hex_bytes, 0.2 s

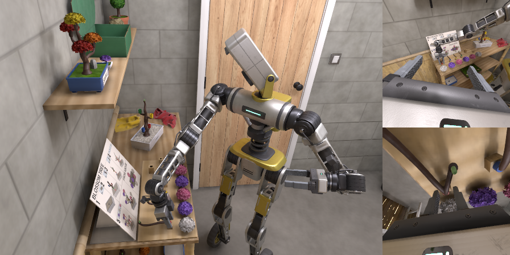R -65 986 822, 30 95 -1, 7 -1 100, 34. L 372 650 747, -93 19 32, 36 31 88, 110. Base. Camera 1034, 2 51 86, 100 -3 0

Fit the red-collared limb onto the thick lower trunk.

800800800800800800FFF800800800800800800000800800800
